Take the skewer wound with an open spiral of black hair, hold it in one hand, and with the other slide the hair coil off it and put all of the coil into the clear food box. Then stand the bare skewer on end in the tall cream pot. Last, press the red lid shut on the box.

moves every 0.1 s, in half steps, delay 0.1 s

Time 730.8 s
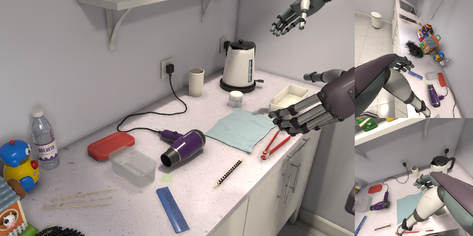C530 R596576532446568450459530586114t515476637i521609641m504609641r487610636l472611618e726537507 L560576400453551572564464568114t515524637i521391641m504391641r487390636l472389618e697550382

hold
Lm500502500
Li498500500m500520499r500512501l500503502
Li496500500m500553482r501549491l498528508
Li495500500m502565459r502571464l501567494
Li496500500m503548444r504559438l505575459
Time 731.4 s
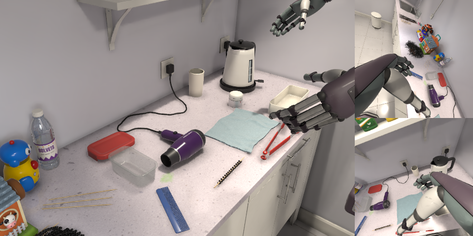C530 R596576532446568450459530586114t515476637i521609641m504609641r487610636l472611618e726537507 L560576400453551572564464568098t515524637i518391641m504431631r488425632l471408625e697550382

Lr502528452l507545439
Lr502505473l504511457
Lm500501495r500500490l502499483
Ll501499495
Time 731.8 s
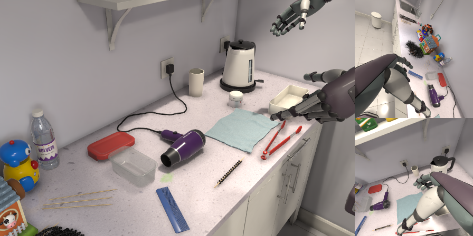C530 R596576532446568450459530586114t515476637i521609641m504609641r487610636l472611618e726537507 L560576400453551572564464568082t515525637i515391641m507465581r491468574l477469567e697550382

Rm500498500 Ll500499496
Ri498500500m500476498r500488501l500497502
Ri496500500m501443479r501451491l498472508
Ri495500500m502434452r502429464l501433494
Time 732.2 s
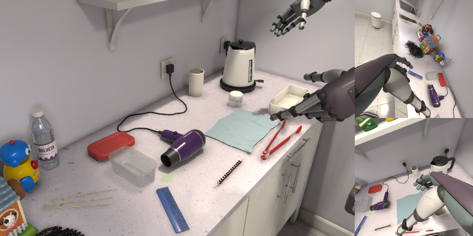C530 R596576532446568450459530586111t515476637i520609641m504593640r487602637l472608620e726537507 L560576400453551572564464568082t515525637i515391641m507465580r491468570l477469563e697550382

Ri496500500m502456447r504441438l505425459
Rm502483464r502472452l506455439
hold
Rm500499495r501499492l501504482
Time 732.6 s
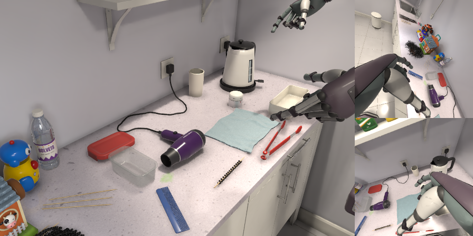C530 R596576532446568450459530586082t515475637i515609641m506535583r491531578l476529573e726537507 L560576400453551572564464568082t515525637i515391641m507465580r491468570l477469563e697550382

Rt500501500i500499500r500501493l501501495 Lt500499500i500501500
R487508487500494502500t500511502i500488500 L486506505496504504500t500489502i500512500
R466522467500484504500t500514502i500488500r500501498 L461516515491512509500t500486502i500512500
R444538446500476506500t500515502i500488500 L434528525485522515500t500485502i500512500
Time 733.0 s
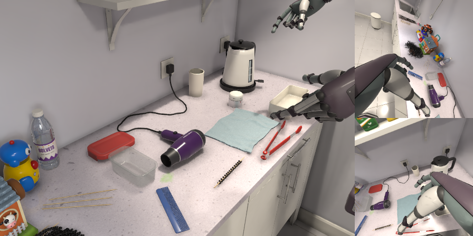C530 R595576531446567449457530585073t515480638i515602641m506535580r491532570l477531563e725537507 L559577401453551572565466568073t515520638i515398641m507465580r491468570l477469563e696549382

R429548430499470508500i500488500 L411538533479528518500i500512500
R424556420499468510500i500488499 L397544540474534524500i500512499
R420562416499468514500i500488494 L384548545472538528500i500512494
R420570412501468514500t500504498i500488486 L378552549470540530500t500496498i500512486
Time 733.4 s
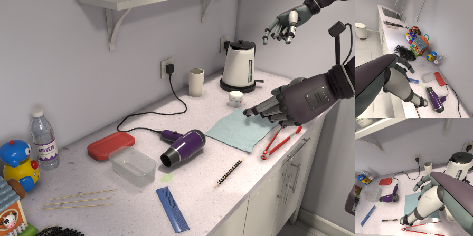C530 R583585518453565440441528576052t515494641i515586640m506535580r491532570l477531563e717537508 L544583406460556572579482558052t515506641i515414640m507465580r491468570l477469563e683544377

R421576408501470516500t500508496i500488484 L374554549470540530500t500492496i500512484
R428576414501474516500t500511490i500489489 L384550545472536528500t500489490i500511489
R441568427499480514500t499511485i500489496 L403542539476532524500t499489486i500511496
R454558440499486512500t499511485i500493499 L419534534478526522500t499489485i500507499
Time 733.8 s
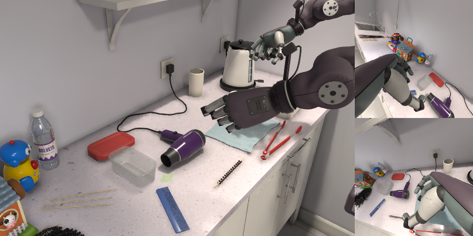C530 R570597503459561433427522564034t516504633i515570623m506535580r491532570l477531563e703538510 L524593414467563571592504539034t516496633i515430623m507465580r491468570l477469563e658541372

R462552447501488512500t500512491i501495500 L429528531480524521500t500488491i501505500
R467550455501492510500t501510497i501496500 L438524527483520517500t500491496i500504500
R473548460501494508500t500504500i500499500 L442522524487518515500t500496500i500501500
R477546464501494508500t500504499i501493497m500500498r500500498l500501498 L446520520487518515500t500496499i501507497m500500498r500499498l500500498
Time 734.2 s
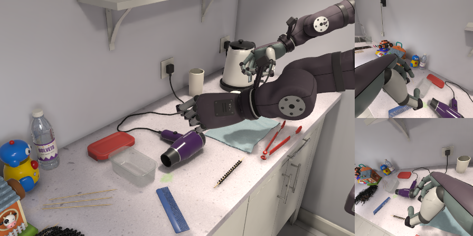C530 R562607494460559430421517559016t515518622i516563623m506535580r491532570l477531563e694541511 L511599420471567568596518524017t515483622i516437623m507465580r491468570l477469563e641543368

R477544464501494508500t500501500i500499500m501500500r499500500l500501500 L448520520487518515500t500498500i500501500m500499500r501500500l501500500
R479546466504496506500t501502500m500500501r500500501 L448520522487518513500t501498500m500500501r500500501
R479550466504498506500t500502500i500499501m500500501r500500501 L446522522485518513500t501498500i500501501m500500501r500500501l500500501
R481552466504498506500t500509498i501492497m500500497r500501497l500500498 L444522524485518515500t501492498i502509496m500500497r500499498l500499498
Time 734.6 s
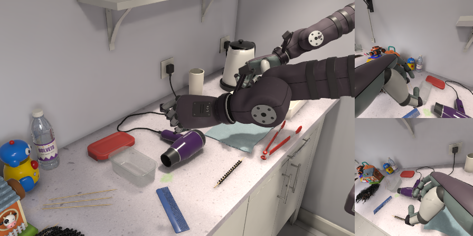C530 R558615487460559430419513557013t516520622i516561623m507535580r491532570l477532563e687543512 L502603423473570566596527511013t515480622i516439623m507465580r491468570l478469563e629548365

R482554467504498506500t500502499i500498499m500500499r500500499l500499500 L444522524485518515500t500498499i500502499m500500499r501500500l499500500
R481562466506500504500t500500501i499503501m500500501r500500501 L440524525485520517500t500500501i499497501m500500501r500500501
R479580458510500505500t500497501 L427530531481524519500t500502501l500500501
R480598452512502505500 L417538536478528520500
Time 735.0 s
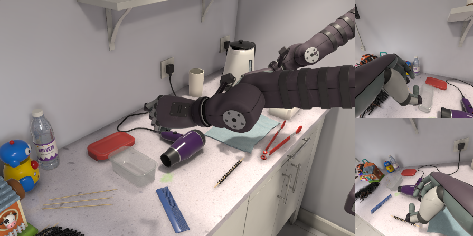C530 R554625482459559431418509557009t516523621i516560622m507535579r491532570l477531563e679545509 L491607427474574562593536497009t516477621i516440622m507465579r491468570l477468562e617555362

R484610453514504503500 L415540538478528520500i500499500
R491612457516506499500 L421536536481526519500
R499606464516506497500 L433530531483522519500
R504598470516506495500 L448522522487516515500
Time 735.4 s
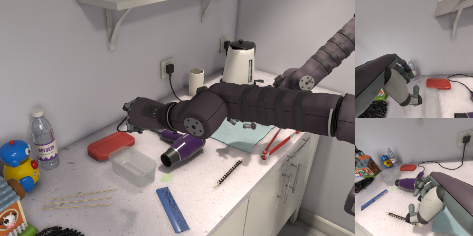C530 R550645474457565437419503559011t516523621i516561623m507535580r491532570l477531563e667549499 L476614433476579557587544476010t516477621i516439623m507465580r491468570l478468562e599571359

R510590477516506495500 L471514512491510509500
R511572481514506495500
R509544489
hold
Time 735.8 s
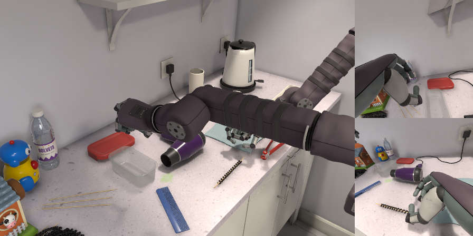C530 R551660470457571444421500561011t516523621i516561623m507535580r491532570l477531563e658554486 L471617435475580554583547469010t516477621i516439623m507465580r491468570l478468562e591581359

hold
hold
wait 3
R504496498 L506494500
R506496498
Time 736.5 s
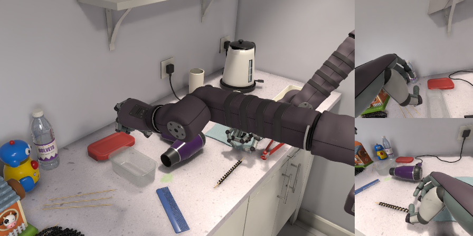C530 R551661470457572445421500562011t516523621i516561623m507535580r491532570l477531563e657555483 L471617435475580554583547469010t516477621i516439623m507465580r491468570l478468562e591581359

hold
hold
L504496500
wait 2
R504504498511500491500i500499500
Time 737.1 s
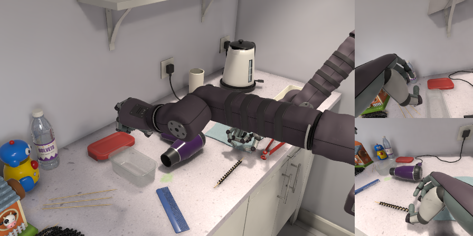C530 R552661470457572445421500562011t516523621i516561623m507535580r491532570l477531563e657555483 L471617435475580554583547469010t516477621i516439623m507465580r491468570l478468562e591581359

R506508498521500484500t501504499i501496498m500500499r500500499l500501499
R508510495530498478500t500503500i500497500m500501500r500499500l500501500
R508510497532498476500t501504499i501496498m500500499r500500499l500500499
R508510497532500476500t500500501i500500501m500500501r500500501l500500501
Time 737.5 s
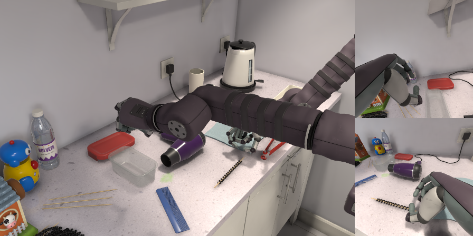C530 R553663470463580452421500562007t516525621i516559622m507535579r491532570l477532562e658555473 L471617435475580554583547469010t516477621i516439623m507465580r491468570l478468562e591581359

R508510497532500476500t500502500i500497499m500500499r500500499l500500499
R506510496532500476500t500498501i500501501m500500501r500500501l500500501
R506512496532500476500t500499500
R506514496530500478500
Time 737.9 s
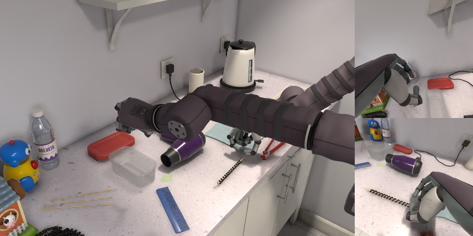C530 R554666470476592468421500561005t516527621i516557622m507535579r491532570l477532562e659561451 L471617435475580554583547469010t516477621i516439623m507465580r491468570l478468562e591581359

R508518497528500480500
R506522498521500486500
R504526498
R504520500
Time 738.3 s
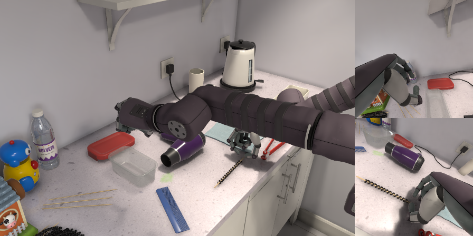C530 R556670470487598483421500561007t516525622i517559623m507535580r491532571l477532563e659570438 L471617435475580554583547469010t516477621i516439623m507465580r491468570l478468562e591580359

hold
hold
hold
R502500500
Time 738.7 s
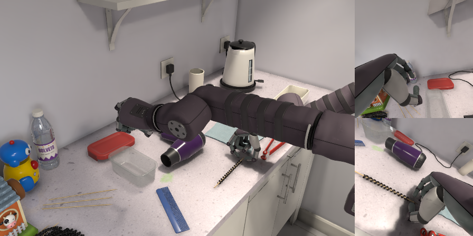C530 R556672470489598485421500561007t516525622i517559623m507535580r491532571l477532563e658572436 L471617435475580554583547469010t516477621i516439623m507465580r491468570l478468562e591580359

R502502500
R502504500
R502506500
R502508500
R502508500
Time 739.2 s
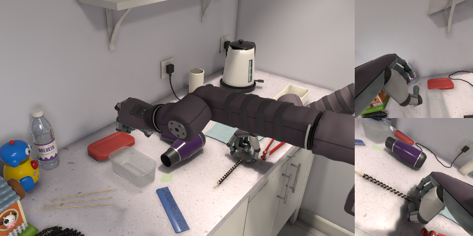C530 R556673470489598485421500561007t516525622i517559623m507535580r491532571l477532563e658573436 L471617435475580554583547469010t516477621i516439623m507465580r491468570l478468562e591580359

R502508500
R502508500
R502508500
R502498500
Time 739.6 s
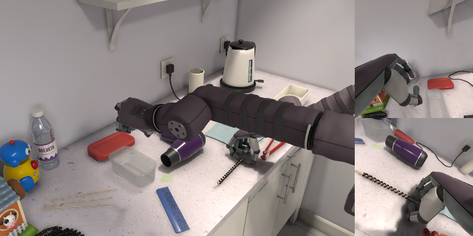C530 R556675470488598485421500561006t516525621i517559623m507535580r491532571l477532563e657574436 L471617435475580554583547469010t516477621i516439623m507465580r491468570l478468562e591580359

Ri499500500
Rt500500501
R504498500
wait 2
Rt500500501i500499500
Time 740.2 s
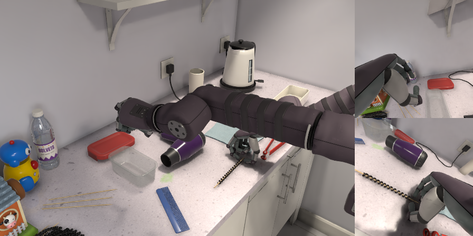C530 R556675470489598485421500561006t516526621i516559623m507535580r491532571l477532563e657574436 L471617435475580554583547469010t516477621i516439623m507465580r491468570l478468562e591580359

Rt501504500i501495500
hold
Rt500504500i500495500
Rt500502500i500495500
Ri501495500
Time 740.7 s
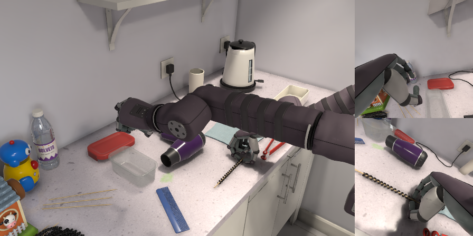C530 R556675470489598485421500561000t517530621i517554623m507535580r491532571l477532563e657574436 L471617435475580554583547469010t516477621i516439623m507465580r491468570l478468562e591580359

Rt500497500i501495500
R502500500i500495500
Rt500503499i500497498m500500499r500500499l500500499
R504502500t500510497i501493495m500500496r500500496l500500497
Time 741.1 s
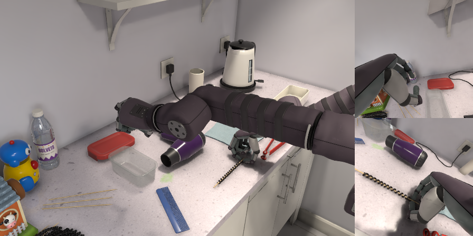C530 R556675470488598485421500561000t517529621i517548623m507535580r491532571l477532563e657574436 L471617435475580554583547469010t516477621i516439623m507465580r491468570l478468562e591580359

Rt501510497
Rt501505499i501496498m500500496r500500496l500501497
R502500500t500501500i500498500m500500496r500501496l500501497
Rm500500496l500501497
